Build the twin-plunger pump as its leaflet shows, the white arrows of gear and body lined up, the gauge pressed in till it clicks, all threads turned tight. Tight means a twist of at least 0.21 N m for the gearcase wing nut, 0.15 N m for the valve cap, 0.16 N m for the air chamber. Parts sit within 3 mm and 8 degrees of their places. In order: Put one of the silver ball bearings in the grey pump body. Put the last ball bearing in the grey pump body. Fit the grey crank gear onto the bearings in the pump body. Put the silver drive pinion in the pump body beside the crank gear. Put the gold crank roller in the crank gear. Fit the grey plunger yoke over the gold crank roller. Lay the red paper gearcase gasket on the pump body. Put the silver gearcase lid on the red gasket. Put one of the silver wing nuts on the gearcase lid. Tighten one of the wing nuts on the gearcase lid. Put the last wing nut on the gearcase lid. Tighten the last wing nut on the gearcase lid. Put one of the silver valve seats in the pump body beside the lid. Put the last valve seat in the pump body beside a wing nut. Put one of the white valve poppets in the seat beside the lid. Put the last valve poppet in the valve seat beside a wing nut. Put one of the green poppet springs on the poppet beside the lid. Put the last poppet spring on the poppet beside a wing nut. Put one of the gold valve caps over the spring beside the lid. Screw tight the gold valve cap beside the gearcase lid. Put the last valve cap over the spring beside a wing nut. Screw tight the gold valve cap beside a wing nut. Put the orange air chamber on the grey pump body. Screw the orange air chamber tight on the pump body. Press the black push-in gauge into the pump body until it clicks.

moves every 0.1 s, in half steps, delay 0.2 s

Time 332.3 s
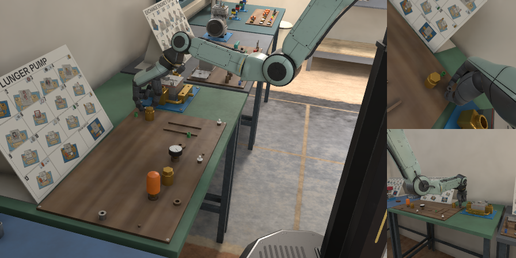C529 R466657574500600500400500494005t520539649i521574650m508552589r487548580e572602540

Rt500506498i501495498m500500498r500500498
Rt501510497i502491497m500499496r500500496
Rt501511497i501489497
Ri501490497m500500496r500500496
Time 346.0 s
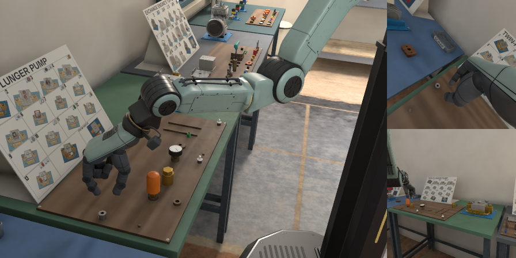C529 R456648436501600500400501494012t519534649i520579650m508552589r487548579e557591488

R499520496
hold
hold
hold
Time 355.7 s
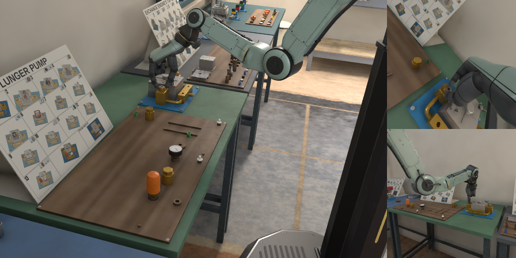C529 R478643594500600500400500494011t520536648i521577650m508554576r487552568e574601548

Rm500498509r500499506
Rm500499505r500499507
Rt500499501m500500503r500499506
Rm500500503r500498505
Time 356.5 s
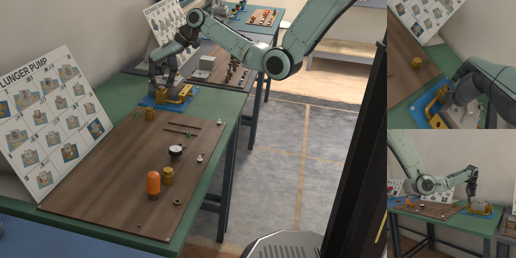C529 R478642594500600500400500494012t519534649i521579650m508552586r487548579e573600548

R560488454500488500500m500500503
R575500444500480500500
R587510435499472498500
R593516429499468498500
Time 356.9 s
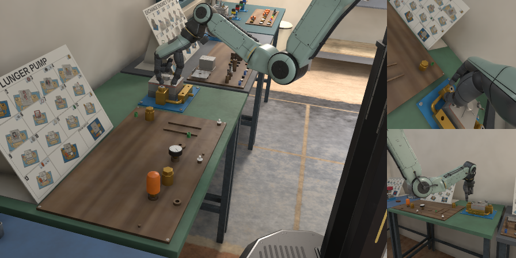C529 R488637587499600500401500487012t519534649i521579650m508552589r487549579e582605541

R596518425497464499500
R598520427497464499500
R594520431499466498500
R585522436499472498500
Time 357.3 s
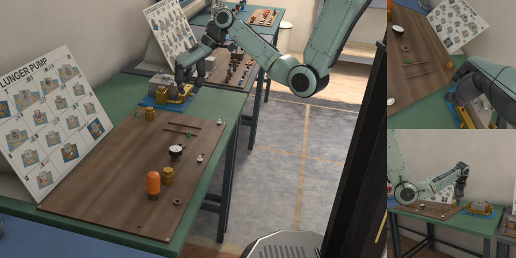C529 R506640574499600501406499467012t519534649i521578650m508552589r487549579e593608533

R571526445497478497500
R558528455497486497500
R540530470499492498500
R522530483
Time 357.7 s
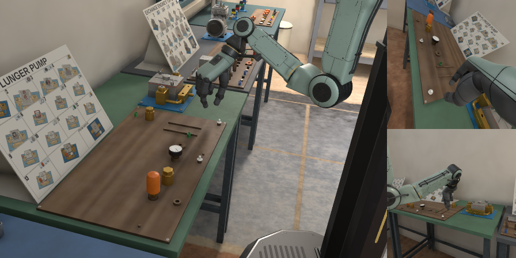C529 R526645558499600500416499446012t519534649i521578650m508552589r487549579e608610519

R508524493
hold
hold
hold
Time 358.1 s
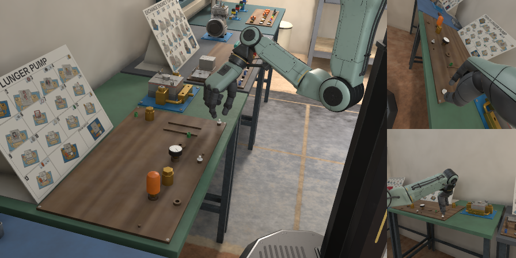C529 R530651555500600500417500445012t519534649i521578650m508552589r487549579e611610516

R502510499
R502520499
R500526500
R500526500
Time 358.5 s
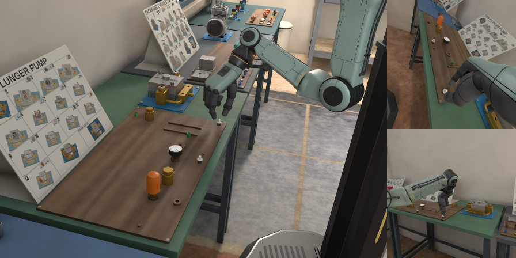C529 R530651555500600500417500445012t519534649i521578650m508552589r487549579e611610516

R500520500
R500514500500500500500
R500508500
hold
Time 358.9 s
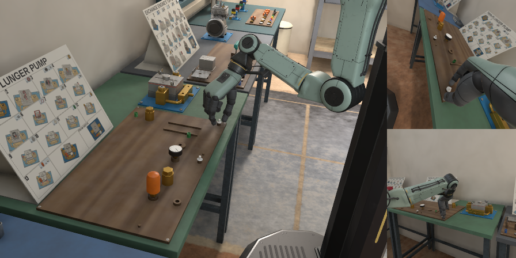C529 R530657555500600500417500445012t519534649i521578650m508552589r487549579e612610515

Rt500501500i500499500
hold
Rt500503500i500498500
Rt500506500i500495500
Rt500506500
Rt500506500i501494500
Rt500506500i501494500
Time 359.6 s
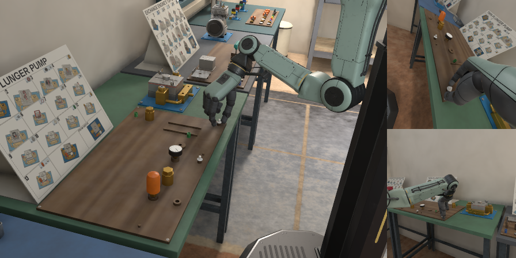C529 R530657555500600500417500445006t519539649i521575650m508552589r487549579e612610515

Rt500501500i501494500
Rt500503499i500497499
Rt501506498i501494498m500501499r500500499
Rt501509497i501493497m500499496r500500496
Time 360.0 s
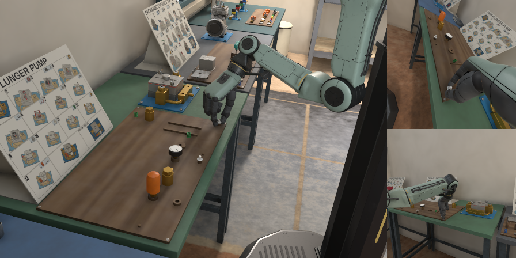C529 R530657555500600500417500445003t519540650i521572651m508552589r487549579e612610515

Ri501493498m500500496
R500500500m500500496r500500496
R500494500m500500496r500500497
R500486500m500500496r500500497
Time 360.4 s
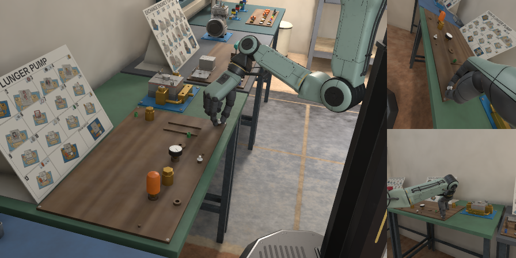C529 R530657555500600500417500445001t519542649i521572650m508552585r487549575e612610515

R500474500m500500496r500501497
R500470500
R500480500m500501497r500501497
hold
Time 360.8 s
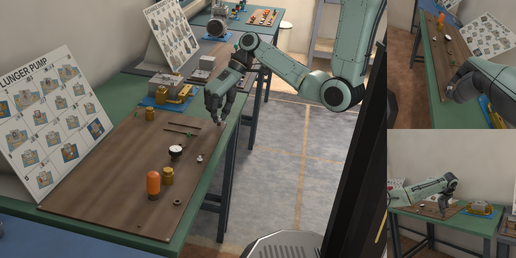C529 R530653555500600500417500445001t519542649i521572650m508552581r487550572e611610516

hold
hold
R496486506
R493474515
R483470534500502500500
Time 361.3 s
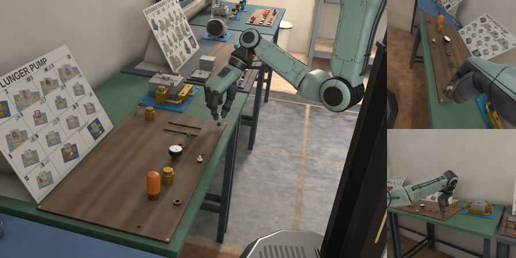C529 R530652555500600500417500445002t519542649i521572650m508553579r487550569e611610516

R472472551
R464476569500506500500
R457478585500510500500
R450478596500512500500
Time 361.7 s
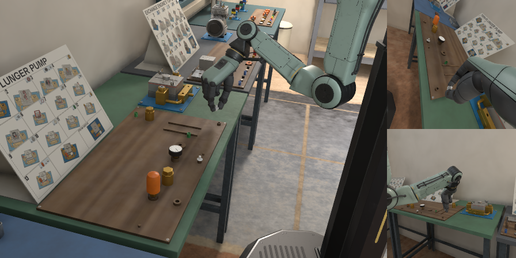C529 R526646562500600500416500445002t519542649i521572650m508553579r487550569e605610522

R448480601500514500500
R447480603501516502500
R448480605501518502500
R448480605501520502500
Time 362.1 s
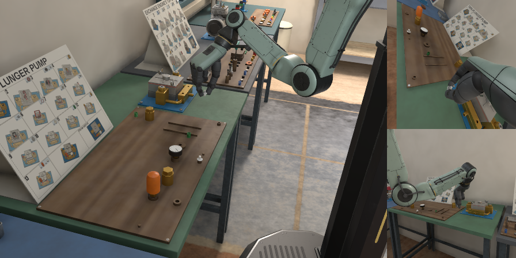C529 R516641582500600499412500453002t519542649i521572650m508553579r487550569e593608538

R447480603501518502500
R447482603501518502500
R447482603503516501500
R450486596503514501500
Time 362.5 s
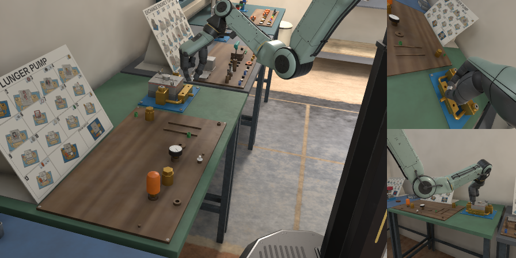C529 R503637608499600498406498467002t519542649i521572650m508553579r487550569e579598559

R455492585503510503500
R466506568503506503500
R474516550503504501500
R485524527
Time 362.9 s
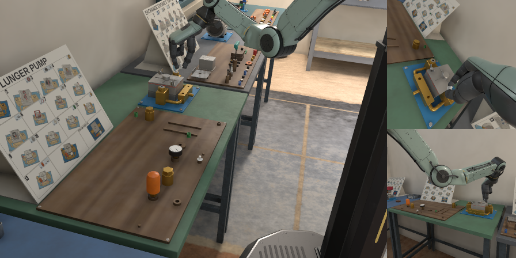C529 R492634628499600498403498475002t519542649i521572650m508553579r487550569e570587574

R493526509
R499518498
hold
hold
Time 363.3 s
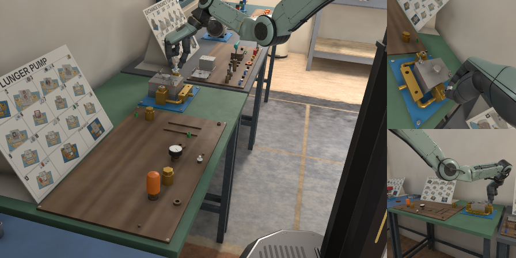C529 R490639634499600498403498476002t519542649i521572650m508553579r487550569e568584576

R500502500501500502500
hold
hold
hold
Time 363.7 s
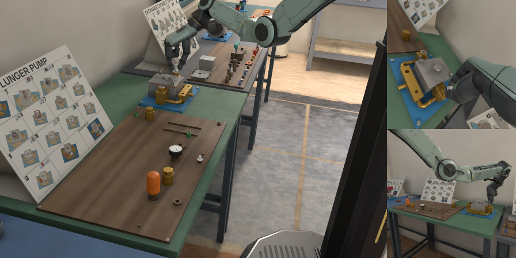C529 R490640634498600499403497476002t519542649i521572650m508553579r487550569e568584576

hold
R502502499499500503500
R502504499
R502506499
R500506500
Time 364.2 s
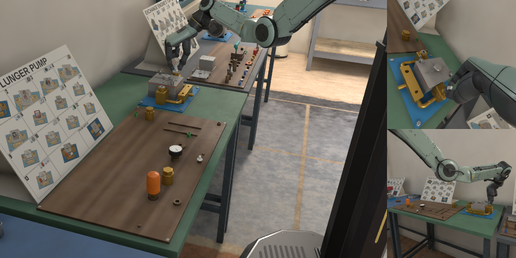C529 R490640634496600498403496476002t519542649i521572650m508553579r487550569e569585576

R500506500
R500504500
R500504500
R500506500
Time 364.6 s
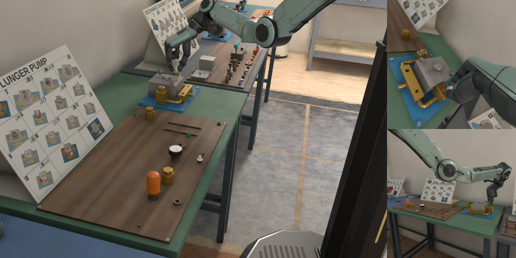C529 R490641634496600498403496476002t519542649i521572650m508553579r487550569e569585576

R500506500
hold
hold
Rt501505499i501494498m500500499r500501500
